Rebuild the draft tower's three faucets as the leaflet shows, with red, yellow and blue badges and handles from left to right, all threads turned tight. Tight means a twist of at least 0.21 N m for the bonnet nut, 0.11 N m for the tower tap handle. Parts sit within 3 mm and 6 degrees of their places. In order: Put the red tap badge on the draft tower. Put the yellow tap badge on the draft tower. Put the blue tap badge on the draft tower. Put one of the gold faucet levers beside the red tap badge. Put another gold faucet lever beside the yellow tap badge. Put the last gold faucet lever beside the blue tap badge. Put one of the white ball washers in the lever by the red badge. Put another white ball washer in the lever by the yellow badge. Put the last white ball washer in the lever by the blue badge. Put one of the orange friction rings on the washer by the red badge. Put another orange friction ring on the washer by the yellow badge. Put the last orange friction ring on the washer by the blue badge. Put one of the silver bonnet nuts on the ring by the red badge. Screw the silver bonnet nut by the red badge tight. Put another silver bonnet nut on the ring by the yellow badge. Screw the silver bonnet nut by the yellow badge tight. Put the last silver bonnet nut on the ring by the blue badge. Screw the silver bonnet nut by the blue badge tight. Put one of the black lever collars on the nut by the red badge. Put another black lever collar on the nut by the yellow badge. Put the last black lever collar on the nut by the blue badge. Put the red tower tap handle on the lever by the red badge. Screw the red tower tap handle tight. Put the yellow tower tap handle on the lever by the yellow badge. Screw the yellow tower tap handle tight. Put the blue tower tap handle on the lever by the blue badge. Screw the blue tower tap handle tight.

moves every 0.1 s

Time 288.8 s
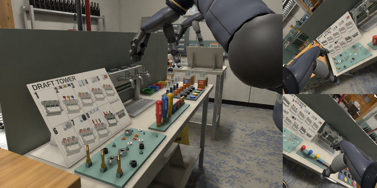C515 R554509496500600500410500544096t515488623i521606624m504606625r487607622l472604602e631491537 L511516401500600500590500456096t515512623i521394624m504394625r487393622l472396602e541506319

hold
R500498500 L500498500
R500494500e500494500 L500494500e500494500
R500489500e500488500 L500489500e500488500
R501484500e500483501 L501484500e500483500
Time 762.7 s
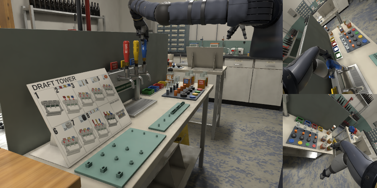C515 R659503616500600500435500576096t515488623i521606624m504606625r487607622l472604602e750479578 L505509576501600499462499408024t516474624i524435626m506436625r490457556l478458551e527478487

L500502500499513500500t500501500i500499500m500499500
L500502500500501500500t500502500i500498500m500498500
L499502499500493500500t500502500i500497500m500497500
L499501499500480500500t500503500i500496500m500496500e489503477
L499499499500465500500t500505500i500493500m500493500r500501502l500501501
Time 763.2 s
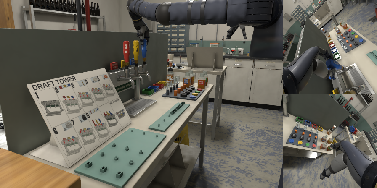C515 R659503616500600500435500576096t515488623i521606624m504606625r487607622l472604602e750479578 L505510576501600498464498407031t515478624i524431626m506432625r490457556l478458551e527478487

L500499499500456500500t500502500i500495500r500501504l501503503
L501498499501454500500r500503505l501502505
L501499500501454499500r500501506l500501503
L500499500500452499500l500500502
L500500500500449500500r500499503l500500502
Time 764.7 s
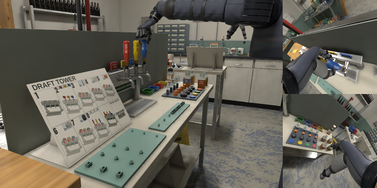C515 R659503616500600500435500576096t515488623i521606624m504606625r487607622l472604602e750479578 L505509576500600502595499531028t515479624i524436626m506435626r490460566l479461559e536472501

L500500499500537500500t501486498i499507498m500505498r500500497
L500500499500547500500i499508498m500505498r500500497l501500497
L500500499500552499500t500486496i498509497m500506497r500500497
L499500499500553499500t500484496m500507497r500500497l501499497e482505462
Re500500500 L499500499501553499500i498510497r500500497
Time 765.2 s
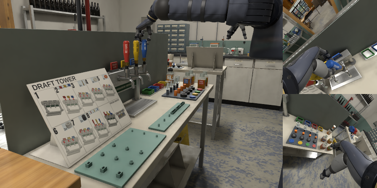C515 R659503616500600500435500576096t515488623i521606624m504606625r487607622l472604602e750479578 L505509576502600500585498448025t516476624i524436626m506436625r490460562l479461556e525474483

L499500499501552500500r500500497l500500498
L499500499501551500500t499485496r500500497l500500498
R499501499 L498500498501549499500
L498500499500548499500
L498500499500548500500r499499498l500499499
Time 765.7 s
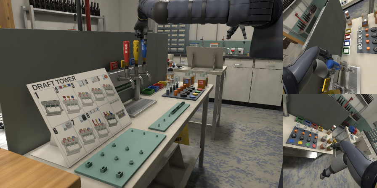C515 R659503616500600500435500576096t515488623i521606624m504606625r487607622l472604602e750479578 L505509576502600498519498402025t516475624i524436626m506436625r491460558l479460553e523478478

L498500499501545500500
L498500499501539499500
L498500499501529499500t499492498i499506498m500504498
R500499500 L498500500500516500500t500499500i500501500m500501500r500500501
L498500500500499500500t500501500i500499500m500499500
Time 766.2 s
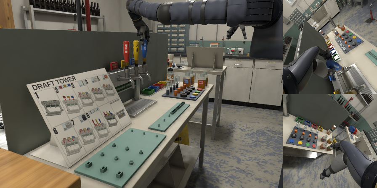C515 R659503616500600500435500576096t515488623i521606624m504606625r487607622l472604602e750479578 L505510576501600498454499411025t516476624i524436626m506435625r490459557l479459552e529478492

L498500499500479500500t499502500i500498500m500497500
L498500498500465500500t499503500i500496500m500496500e483506464
L499500498500458500500t499505500i499492500m500493500r500501502l500500502
R500500499 L500499499500454500500t499502500i499492499r500501504l501502503
L501500500500452500500i499495499l500501505
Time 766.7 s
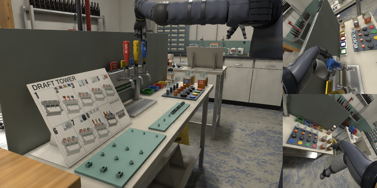C515 R659503616500600500435500576096t515488623i521606624m504606625r487607622l472604602e750479578 L504509576501600498511498401039t516481624i524427626m506428625r490460560l479460554e523479478

L501500501501452500500i500499499r500501503e498498496
L501499500501451500500i500501500r500500502l500500503
L500500499500448499500r500500502
L499500500500445500500t500495500i500504500m500504500r500499504l501500502
L500500500500444500500i500504500e516489537
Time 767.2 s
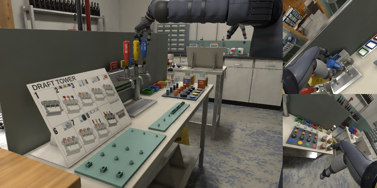C515 R659503616500600500435500576096t515488623i521606624m504606625r487607622l472604602e750478578 L505509575503600501581498441039t515480624i524426625m506427625r490460564l478461558e525476483

Re500502500 L501500500499444500500i500504500m500505500
L501499500499444500500t500501500i500504500m500505500
L502500500499451500500i500504500m500504500
L501499500499471500500i500504500m500505500
Lt500501500i500504500m500502500
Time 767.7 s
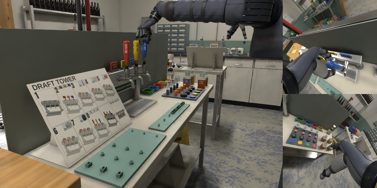C515 R659503617500600500435500576096t515488623i521606624m504606625r487607622l472604602e750479578 L505509576500600503595499532030t515479624i524434625m506434625r490460566l479461559e537474503

Li500504500m499500500
Li500504500m500499500
Lt500497500i500500499m500502500
Lt501492499i499502499m500504499r500500498l500500499
L501501501t501491498i499503499m500505498r500500497l500500497
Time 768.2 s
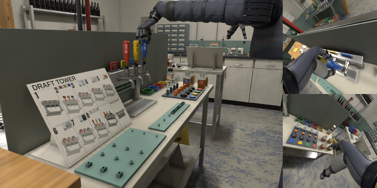C515 R659503616500600500435500576096t515488623i521606624m504606625r487607622l472604602e750479578 L505509575501600502594499533028t515478624i524436625m506435626r490460566l479461559e537473503

Lt501491498i499504499r500500497
Lt501491498i499506499m500505498r500500497l501500497
Lt501490498m500506498r500500497
Lr500500497l501499498
Lt501489498r500500497l500500498
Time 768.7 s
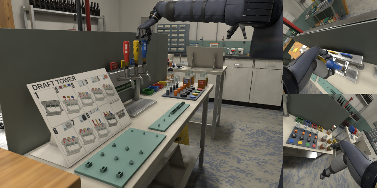C515 R659503616500600500435500576096t515488623i521606624m504606625r487607622l472604602e750479578 L505509576501600502594499533026t515476624i523436625m506436625r490460561l479460555e537473503

L501500500500509500500t501488498i499507498m500507498l500500498e493497491
L501500501500523500500t501487498r500499497l500500498
L501501501500536499500t501486497i499508498m499508497l500499498
L500501501500546499500
L500501501500551500500t501485496i499509497r500499499l500499499e477504457
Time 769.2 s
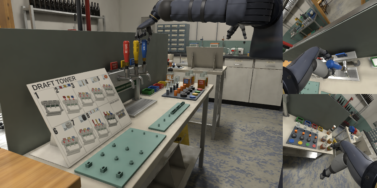C515 R659503616500600500435500576096t515488623i521606624m504606625r487607622l472604602e750479578 L505509576502600501600499495025t515476624i523436625m506436625r490459557l479459552e529474492

L501501500500552500500l500499499
L501501500500552499500r499499499
L500501501500552499500r499499499
L500501501501551499500
L500501500501549499500
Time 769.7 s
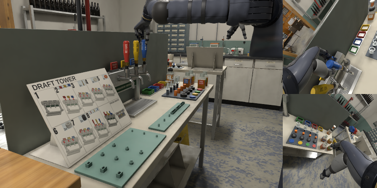C515 R659503616500600500435500576096t515488623i521606624m504606625r487607622l472604602e750478578 L505510576502600499553498415025t515476624i524436625m506436625r490458556l478458551e523478477

L500501500501547499500
L500501501500547500500
L500501501500545500500
L500500500500540500500
L500500500500531500500t500491498i499505498m500504498
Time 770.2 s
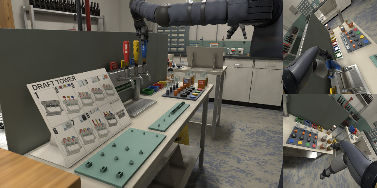C515 R659503616500600500435500576096t515488623i521606624m504606625r487607622l472604602e750478578 L505510576501600498466498406025t515476624i524436625m506437625r490458556l478458551e527480488

L500500500500517500500t500498500i500501500m500501500
L499500500500504500500t500501500i500499500m500499500
L499500499500495501500t500502500i500497500m500497500
L499501499500484501500t499503500i500496500m500496500
L499501499500469500500t499504500i500493500m500492500r500501501l500501501e484507467
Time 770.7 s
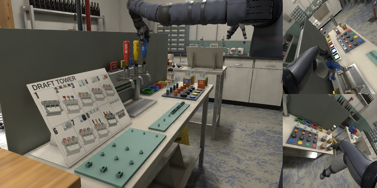C515 R659503616500600500435500576096t515488623i521606624m504606625r487607622l472604602e750478578 L505510576501600498462498408031t515479624i524433625m506434625r490458556l478458551e528480489

L499500499500458500500t500501500r500503503
L500499499500454500500i500496500r500501506l501502505
L501499500501453500500m501498500r500500505l501501504
Re500500500 L501500500501451500500r500500503e498499494
L500500500500449500500r500500502l500500502
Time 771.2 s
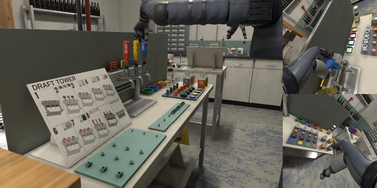C515 R659503616500600500435500576096t515488623i521606624m504606625r487607622l472604602e750479578 L505510576502600499542498409038t515480624i524427625m506427625r490460562l479460555e523480477

L500500500500447500500r500500502
L500499500500445500500t500499500m500501500r500500504l500501504
L501499500500445500500t500495500i500504500m500505500r500500503
L501499500499445500500
L501500500499448500500t500495500i500504500m500505500e526491545
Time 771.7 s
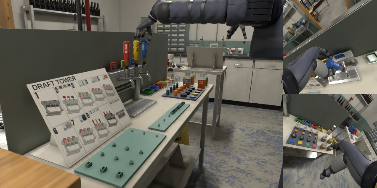C515 R659503616500600500435500576096t515488623i521606624m504606625r487607622l472604602e750479578 L505509576502600502599499485032t515477624i524430625m506430625r490460566l478461560e529477491

L501501500499454500500t500501500i500504500m500505500
L501500499499468500500i500504500m500505500
L501500499499484500500i500504500m499500500
L501500498499503499500i500504500m500500499
L500500499500520499500t500499500i500499500m500502499
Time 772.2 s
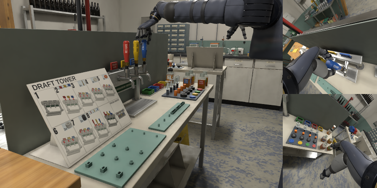C515 R659503616500600500435500576096t515488623i521606624m504606625r487607622l472604602e749480578 L505510576501600502596499529030t515478624i524435625m506432626r490460566l478461560e537475503

L500500499500535500500t501492499i499502499m500505499r500500499l501500499e477502468
L500501500500545500500t501486497i499506498m500508498r500500497l501500497
L500501500500550499500t501484496i499507498m500508497
L499501500500552499500t500484496i499508498m500508497r500500497l501499497
L499501500500553500500r500500497l501499497e485508466
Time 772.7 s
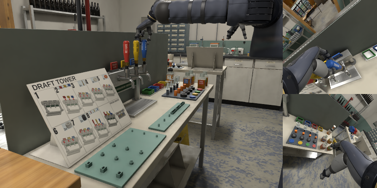C515 R659503616500600500435500576096t515488623i521606624m504606625r487607622l472604602e750478578 L505510576502600500587498452025t516475624i524435625m506435625r490460563l479461557e526478484

L499500500501553500500
L499500500501551499500i499507498r500500497l500500498
L499500500500549499500
L499500501500548499500r500499497l500500498
L499501501501547499500
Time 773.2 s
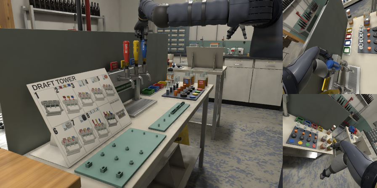C515 R659503616500600500435500576096t515488623i521606624m504606625r487607622l472604602e750478578 L505510576501600498513498401025t516475624i524436625m506435625r490460559l479460553e523482479

L499500501501545499500
L499500501501540499500t498484496r500499498l500499499
L499500501500532499500t499490498i499504499m500505498r500499499
L499500501500519500500t500498500i500501500m500501500r500500501l500500501
L499500501500502500500t500501500i500499500m500499500r500501501l500501501
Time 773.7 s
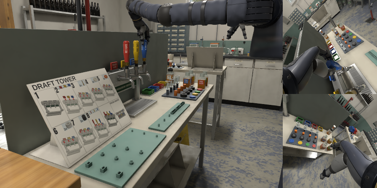C515 R659503616500600500435500576096t515488623i521606624m504606625r487607622l472604602e750478578 L505510576501600498452499412026t518476625i524435625m507435625r490458557l478460552e530479492

L498500500500482500500t499502500i500498500m500497500
L498501499500467500500t499502500i500496500m500496500e483507466
L499501499500458499500t499504500i500494500m500493500r500500501l501500501
L500500499500454499500t499503500i500495500r500500503l501500502
Re500499500 L502500500500452500500t498500500i500496500r500500504e494501484
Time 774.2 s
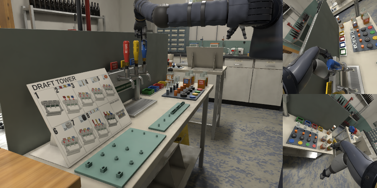C515 R659503616500600500435500576096t515488623i521606624m504606625r487607622l472604602e750479578 L504510576502600498509498400037t517481625i524429625m507428625r490459559l479460554e523481479

L502500500500450500500r500500502l500500504e500510499
L501500500500448500500m500499500r500500502
L500500500500446500500r500500502l500500503
L499499500500445500500t500494499i500504500m500504500r500500504l500500503
L500500500500444500500
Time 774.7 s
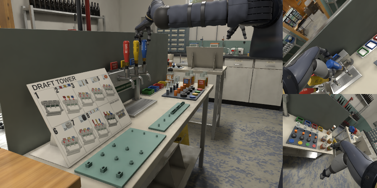C515 R659503616500600500435500576096t515488623i521606624m504606625r487607622l472604602e750478578 L505510576502600501586498450036t515478625i524428625m507428625r490459564l479461559e526482484

L501499500499444500500t500498500i500504500m500505500
L501500500499444500500t501500500i500504500m500505500
L501500500499451500500i500504500m500504500
L501500499498471500500i500504500m500505500
Li500504500m499500500
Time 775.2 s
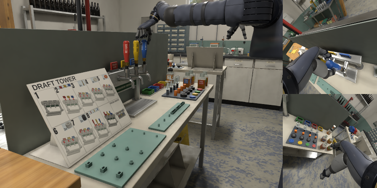C515 R659503617500600500435500576096t515488623i521606624m504606625r487607622l472604602e750478578 L505510576500600502595499532029t515478624i524435625m507433626r490459566l478461560e538479504

Li500504500
Li500502500
Lt500494499i499502499m500504499l501500499
Lt500488498i499504498m500506498r500500497l500500498
L501501500500509500500t500485497i498507498m500508498l501500497e491500491
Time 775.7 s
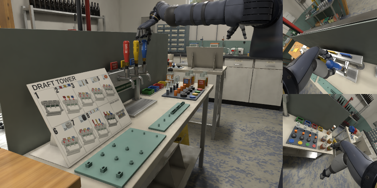C515 R659503616500600500435500576096t515488623i521606624m504606625r487607622l472604602e750478578 L505510576501600502594499533027t516477624i524436625m506435625r490459566l479461559e539479505

L501500500500523500500t501489498i499506498m500506498r500500497
L501500499500537499500i499507498r500500497l501499498
L500501499501547499500t500490498l500500498
L500500500501551499500t499489497m500507497r500500497l500500498e476506457
L500500500500553500500t499486497i498508498l500500498
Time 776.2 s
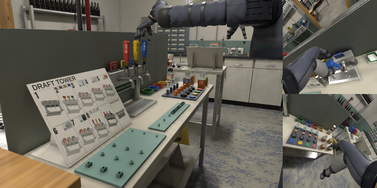C515 R659503616500600500435500576096t515488623i521606624m504606625r487607622l472604602e750479578 L505510576502600501597499475025t516475624i524436625m506435625r490459561l479460555e528481488

L500500500500553500500t499485496i498509497m500508497r500500497l500499498
L500500500501553499500l500499498
L500500500501552499500r499499498l500499498
L499500500501551499500t500485496i499509498l500499498
L499500500501551500500
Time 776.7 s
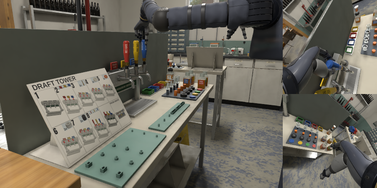C515 R659503616500600500435500576096t515488623i521606624m504606625r487607622l472604602e750479578 L505510576502600499535498406025t516475624i524436625m506435625r490459557l479459552e524485479

L499500501501551500500r500499499
L499500501500547499500
L499500501500540499500
L499500501501528500500t499492498i499504499m500504499
L499500501500514500500t499500500i499500500m500499500
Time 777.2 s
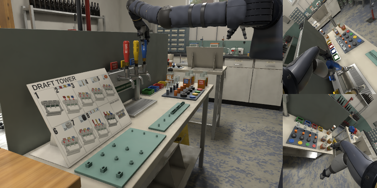C515 R659503616500600500435500576096t515488623i521606624m504606625r487607622l472604602e749479578 L505510576501600498455499411025t517476624i524436625m506436625r490458556l478458551e530481493

L499500500500502500500t499501500i500498500m500498500
L499500500500493500500t499502500i500497500m500497500e494502490
L498501500500481500500t499503500i500496500m500496500
L499501499499466500500t499504500i500493500m500493500r500501502l500501501
L500501498500456500500t499503500i500494500r500503503l501503503
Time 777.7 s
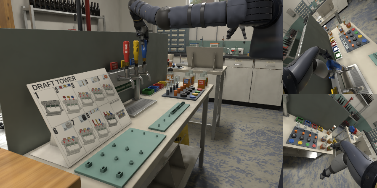C515 R659503616500600500435500576096t515488623i521606624m504606625r487607622l472604602e750479578 L505510577501600498475498403035t517481624i524431626m506431625r490458557l478459551e527483486

L501499499501452500500t499500500r500501506l500502505
L501499500501452499500t499498500r500500504l500501503e496510486
L501500500500450499500r500500503l500500502
L501500501500448500500r500500502l501500502
L500499501500446500500r500500502
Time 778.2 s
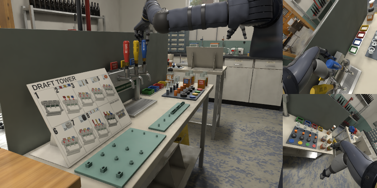C515 R659503616500600500435500576096t515488623i521606624m504606625r487607622l472604602e750478578 L505510576502600500552498415038t515480624i524427626m506427625r490460563l478461556e524487480

L500499500500445500500t500497500i500503500m500502500r500500503l500500503
L501500499499444500500t500495500i500505500m500504500
L501500499499444500500i500506500l500500502
L501500500499448500500t500495500i500506500m500504501
L501499500499455500500t500501500i500506500m500504501
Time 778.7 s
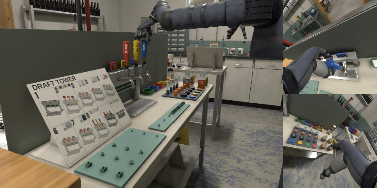C515 R659503616500600500435500576096t515488623i521606624m504606625r487607622l472604602e750478578 L505510576501600503600499498030t515477625i524433626m506431625r490460566l478461560e534483498

L501500499499471500500t500501500i500506500m500505500
L501500499499488500500t500497499i500502499m500501499
L501500499499507499500t501490498i499504498m500504498r500499499l500500499e496498496
L501500499499524499500t501484496i498507497m500507497r500500497l501500497
L500499499500538500500t501482496i498510498m500509497
